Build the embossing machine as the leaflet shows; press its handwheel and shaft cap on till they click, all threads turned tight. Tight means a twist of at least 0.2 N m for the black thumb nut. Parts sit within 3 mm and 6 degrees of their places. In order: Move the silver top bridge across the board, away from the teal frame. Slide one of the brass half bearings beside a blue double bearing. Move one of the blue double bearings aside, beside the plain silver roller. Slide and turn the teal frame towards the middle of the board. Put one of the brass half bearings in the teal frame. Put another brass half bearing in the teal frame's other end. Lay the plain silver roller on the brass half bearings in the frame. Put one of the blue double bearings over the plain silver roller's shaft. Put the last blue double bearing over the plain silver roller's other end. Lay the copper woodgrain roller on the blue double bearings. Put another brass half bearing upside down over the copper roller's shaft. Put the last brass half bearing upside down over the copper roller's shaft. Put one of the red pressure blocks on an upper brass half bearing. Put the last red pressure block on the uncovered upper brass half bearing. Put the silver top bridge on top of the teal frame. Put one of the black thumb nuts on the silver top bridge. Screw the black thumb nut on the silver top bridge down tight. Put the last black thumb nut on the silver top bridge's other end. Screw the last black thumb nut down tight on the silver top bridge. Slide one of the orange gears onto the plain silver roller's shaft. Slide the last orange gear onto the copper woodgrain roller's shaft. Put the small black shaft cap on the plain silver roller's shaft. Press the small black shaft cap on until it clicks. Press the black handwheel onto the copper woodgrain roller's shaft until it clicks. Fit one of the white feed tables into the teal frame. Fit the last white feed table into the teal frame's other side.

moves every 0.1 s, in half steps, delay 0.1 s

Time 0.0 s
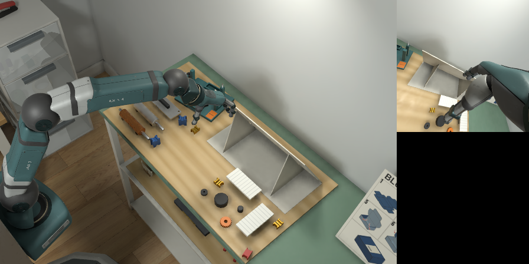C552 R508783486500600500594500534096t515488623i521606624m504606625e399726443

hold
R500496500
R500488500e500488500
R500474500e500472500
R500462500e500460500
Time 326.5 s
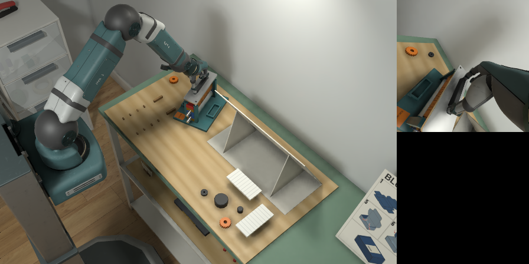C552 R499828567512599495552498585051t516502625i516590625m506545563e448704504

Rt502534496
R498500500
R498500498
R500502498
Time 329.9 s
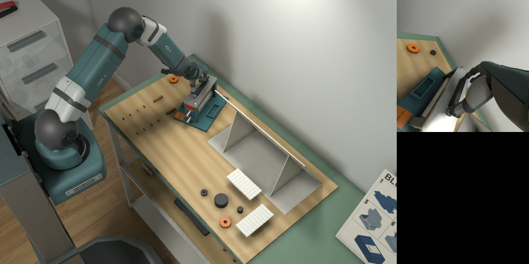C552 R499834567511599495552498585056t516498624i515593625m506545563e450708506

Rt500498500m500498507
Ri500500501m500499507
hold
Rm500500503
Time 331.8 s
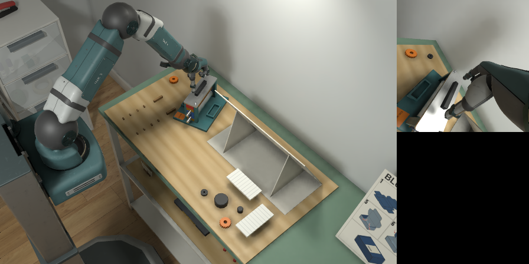C552 R499825567511599495552498585061t516494624i515597626m506543574e447702503

Ri501503499m500500505
Rt500498500i503505499m499505523
Rt500495499i504507498m498529544
Rt500495499i505508498m498552543
Rt500496499m499551525
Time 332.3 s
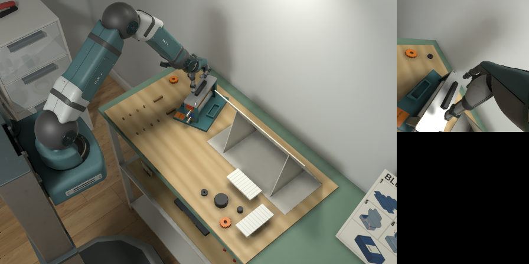C552 R499825567511599495552498585068t515491624i518600626m505549600e447702503

Rm500536507
Rm500517500
hold
R499500504t500505501i500495501m500494499
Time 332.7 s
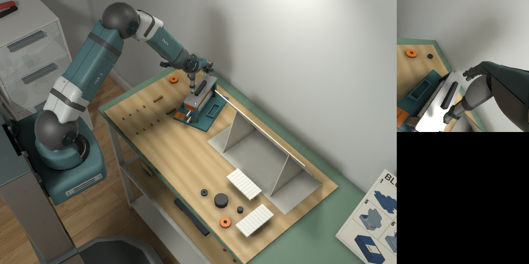C552 R499825567511599495552498585096t515488623i521605624m504604626e447702503

R494500523500498500500t500512501i500488501m500488500
R488500549500494502500t500515501i500486501m500488500
R480500572500490502500t500513500i500489500m500488500
R476500587500490502500t499512500i500489500m500488500
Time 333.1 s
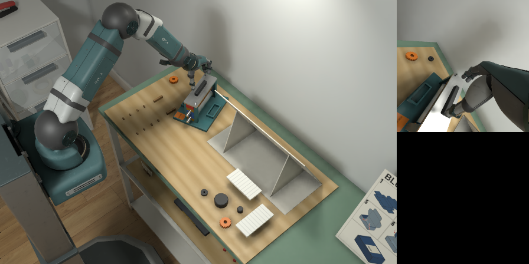C552 R498825572511599495550499586080t516499624i521594626m504594625e446704505

R471502594500490502500t499513500i500489500m500488500
R472504598500490502500t500513500i500489500m500488500
R473516592500490502500t500511500i500490500m500490500
R475534583500492502500t501506499i500495499m500498499
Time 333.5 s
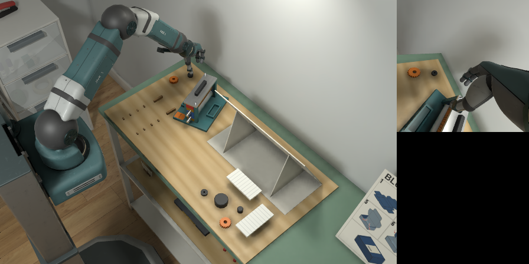C552 R493825591509599496544500590050t515514624i521580626m504579625e443711513

R478556573502492502500t500501500i500496500m500497500
R482570562502494500500t500504499i500495499m500497499
R482582552502496500500t501516497i499488498m500493499
R485582545502496500500t500504500i500497500m500499500
